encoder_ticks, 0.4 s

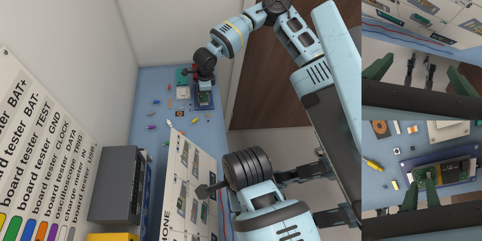R joints -6 121 27 107 110 -69 32, 479 -409 61, 1 0 -100, -4 -100 0, 17. L joints 147 25 -88 99 -66 98 -103, 460 77 217, 0 0 -100, 0 -100 0, 110. Torso joints 327. Base. Camera 555 204 796, 5 -55 -83, -99 5 -9
1985,3426,2352,3261,3298,1262,2416,17,3717,2332,1047,3179,1296,3164,871,110,327,0,0,2048

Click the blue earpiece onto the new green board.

1935,3533,2402,3336,3317,1333,2564,17,3717,2331,1047,3179,1295,3164,871,110,327,0,0,2048
